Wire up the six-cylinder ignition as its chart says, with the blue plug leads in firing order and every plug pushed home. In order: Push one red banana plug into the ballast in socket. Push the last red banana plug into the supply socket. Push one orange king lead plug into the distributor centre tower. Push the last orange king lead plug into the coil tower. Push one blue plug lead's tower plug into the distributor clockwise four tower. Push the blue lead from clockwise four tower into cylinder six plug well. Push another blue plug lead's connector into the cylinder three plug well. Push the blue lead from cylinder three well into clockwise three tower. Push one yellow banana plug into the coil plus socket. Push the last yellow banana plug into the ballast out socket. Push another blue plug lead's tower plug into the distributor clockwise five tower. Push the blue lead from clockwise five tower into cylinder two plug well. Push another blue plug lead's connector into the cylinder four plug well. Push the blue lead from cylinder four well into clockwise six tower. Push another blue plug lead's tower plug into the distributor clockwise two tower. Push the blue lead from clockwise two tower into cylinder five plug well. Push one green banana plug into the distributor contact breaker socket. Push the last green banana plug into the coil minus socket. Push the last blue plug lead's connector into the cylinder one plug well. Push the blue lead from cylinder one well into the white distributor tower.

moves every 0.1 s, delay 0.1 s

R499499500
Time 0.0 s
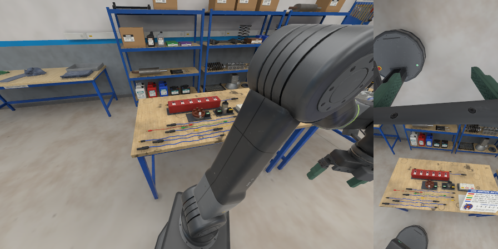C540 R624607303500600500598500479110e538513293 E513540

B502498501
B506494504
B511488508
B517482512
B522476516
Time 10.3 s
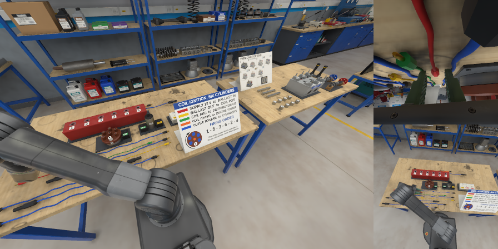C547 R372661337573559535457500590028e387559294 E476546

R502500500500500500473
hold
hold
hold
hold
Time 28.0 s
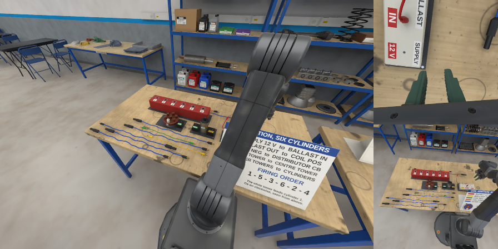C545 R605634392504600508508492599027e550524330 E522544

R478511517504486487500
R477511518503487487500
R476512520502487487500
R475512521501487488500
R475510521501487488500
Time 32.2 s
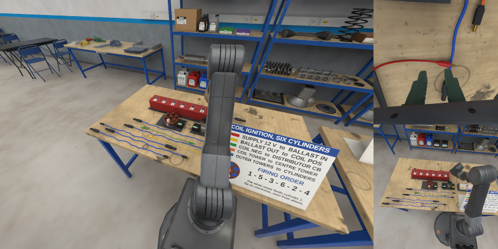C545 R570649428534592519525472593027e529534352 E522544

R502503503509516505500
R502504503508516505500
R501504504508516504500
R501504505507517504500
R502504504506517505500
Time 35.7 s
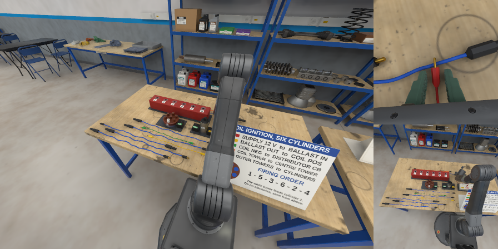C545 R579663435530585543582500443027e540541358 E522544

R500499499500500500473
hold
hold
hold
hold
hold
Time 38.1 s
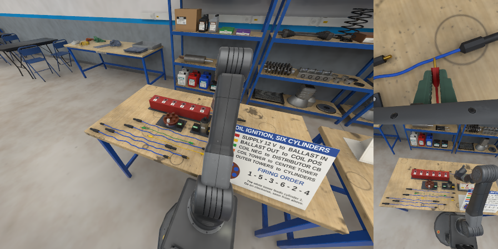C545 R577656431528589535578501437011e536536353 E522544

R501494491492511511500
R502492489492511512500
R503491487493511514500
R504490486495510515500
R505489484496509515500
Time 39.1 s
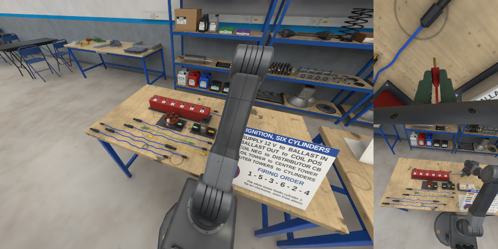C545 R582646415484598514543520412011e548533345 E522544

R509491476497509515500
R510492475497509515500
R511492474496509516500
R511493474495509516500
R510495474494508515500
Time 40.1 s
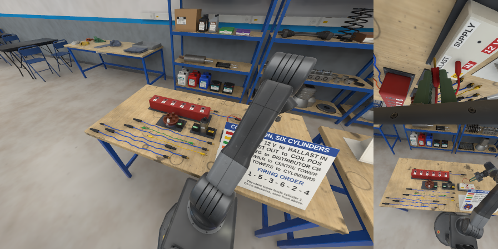C545 R594641389437577512499514401011e571537337 E522544

R508502478494509515500
R507502480495510515500
R506503481497510515500
R505503483499510515500
R503503487500510514500
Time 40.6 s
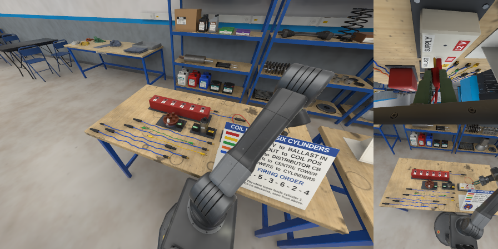C545 R598642378421557520478503403011e584544333 E522544

R502502490501510513500
R501501494502508511500
R500500497502506509500
R499500499502504505500
hold
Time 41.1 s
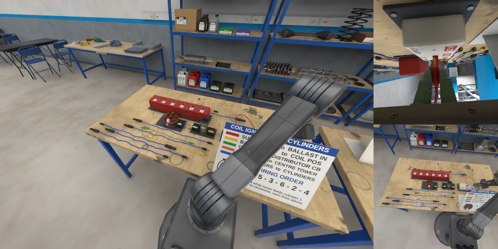C545 R599643375415541533464500407011e591549330 E522544

R498499499
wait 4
R498499500
hold
hold
hold
R499504499
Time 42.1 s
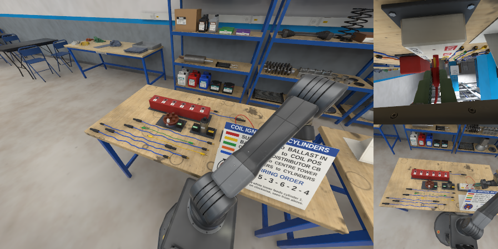C545 R599643375415541533464500407011e591549330 E522544

R499509498
R499510499
R499509499
hold
hold
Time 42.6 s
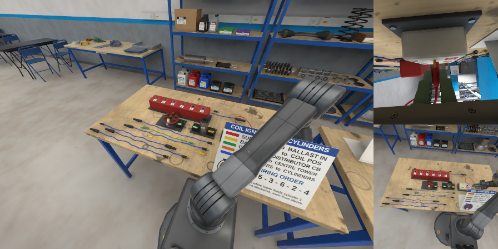C545 R599648375415541533464501407011e593551331 E522544

R498500499
hold
R499501499
R499505499
R498509499
R498511499
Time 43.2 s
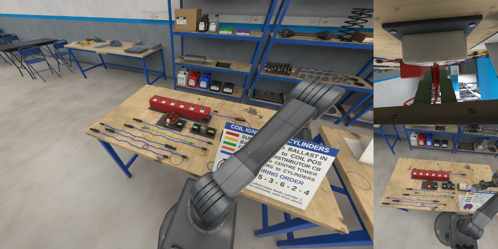C545 R599649375415541533464501407011e594553331 E522544

R498513499
hold
R498509499
hold
hold
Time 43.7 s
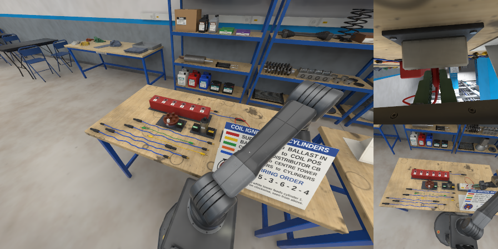C545 R599651376414539533464501407011e595554332 E522544

R498504499499500499500
R499500499499500499515
R499499499500500499508
R498499499500500499500
hold
hold
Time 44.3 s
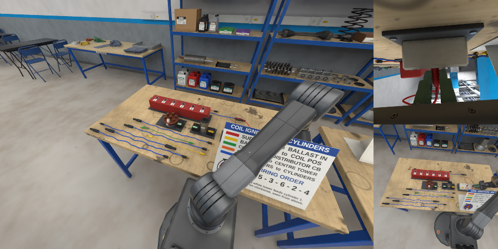C545 R599650375414539534464501407021e595554332 E522544

hold
R501498499
R509491495500500499500
R516481491500500498500
R508468493501500497500
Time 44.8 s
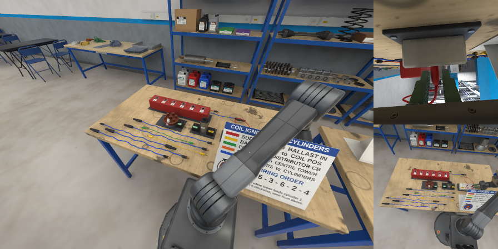C545 R602648374415540534464501407019e595552329 E522544

R493459499502500497500
R479459509502500497500
R471466518502500497500
R466474526501500497500
R464479529501500498500
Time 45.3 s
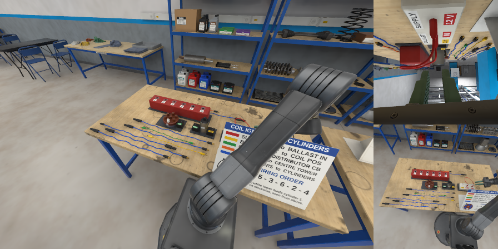C545 R594629378417544535464506407019e580537327 E522544

R464484532501500498500
R465489533500500498500
R464493535499500499500
R464496535498500500500
R465499536498500500500
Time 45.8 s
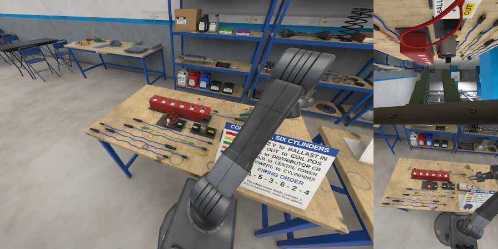C545 R575623397418547534465506407019e567532333 E522544

R466502536498500499500
R466505537498501499500
R466506537498501499500
R467508536
R468510536498500500500
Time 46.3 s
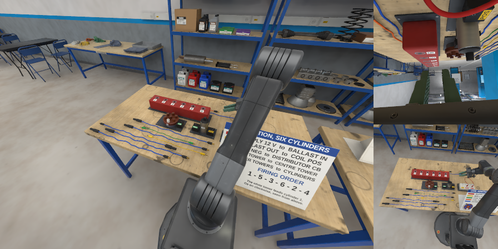C545 R556625417419549532464503407019e558535343 E522544

R468512536498500500500
R468514535499500499500
R469515532499501499500
R472514527499501499500
R483508516
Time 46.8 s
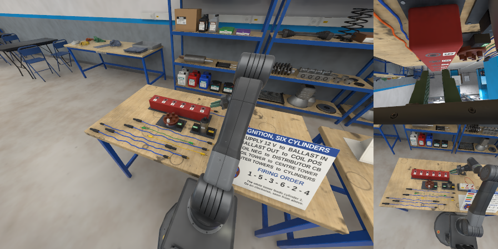C545 R539633435419551530464500407019e551542355 E522544

hold
hold
hold
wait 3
R501499499
hold
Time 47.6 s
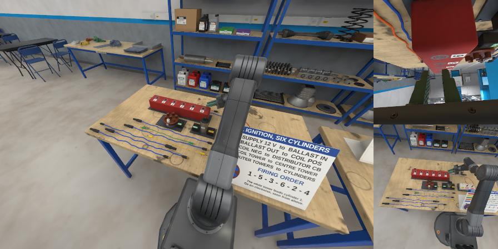C545 R536634438420551531464500407019e550542356 E522544

hold
hold
B500504500
B500514500
B500528500
B500541500
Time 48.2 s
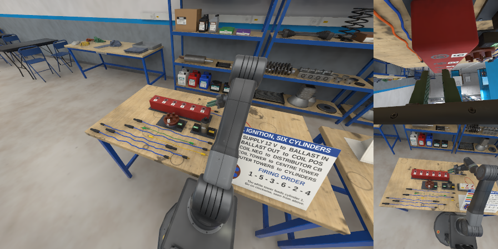C545 R536634438420551531464500407019e547543357 E522544

B500551500
B500557500
B500559500
B500557500
B500550499
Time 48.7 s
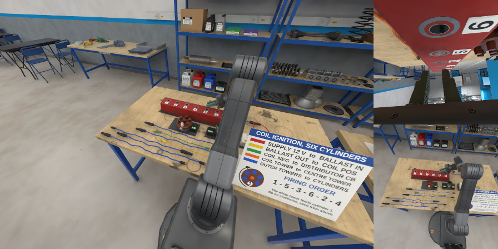C545 R536634438420551531464500407019e548543357 E522544

B500540499
B500527500
B500512501
hold
hold
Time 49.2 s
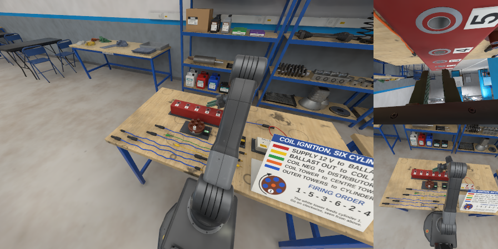C545 R537634438420551531464500407019e551542355 E522544

hold
hold
hold
hold
R492500510500500499511
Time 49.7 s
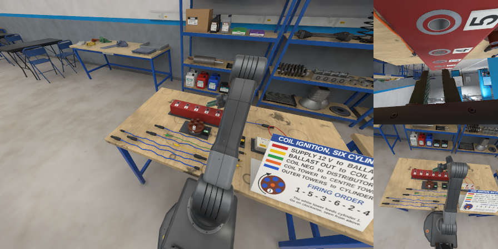C545 R536634438420551531464500407019e550543356 E522544

R484501521501500498500
R477502529501500497500
R473502533
R470504534501500498500
R470505534
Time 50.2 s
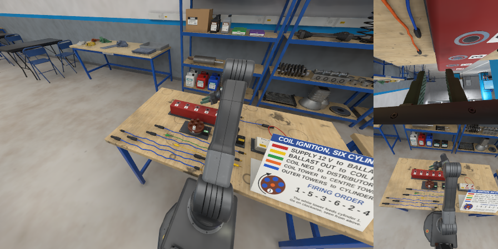C545 R523636454422554531465502406030e543548364 E522544

R470506533500501498500
R469509532
R468511531500500499500
R468513530499500499500
R470515526
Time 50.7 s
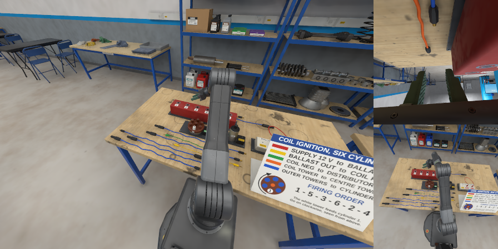C545 R506641472423557530465502406030e533561374 E522544

R473517522499501499500
R477517517498501499500
R482515512
R491509506500500499500
hold
